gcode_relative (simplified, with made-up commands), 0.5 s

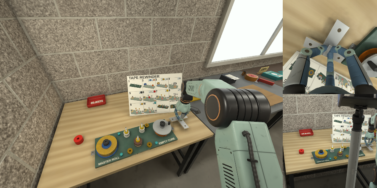R 575 -95 33, 0 0 -100, -26 96 0, 5, tips 0 -16 147, 7 5 145, -5 4 146. Base. Camera 66 205 619, 81 -5 -58, -6 -100 0

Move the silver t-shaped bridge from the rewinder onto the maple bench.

G91 G1 X-0.2 Y-0.1 Z-19.3 A0.1 B0.2 C0.0 S0.0
M100 (thumb) 1.0 -12.0 6.0
M100 (index) 5.1 8.0 5.1
M100 (middle) -6.1 11.0 7.1
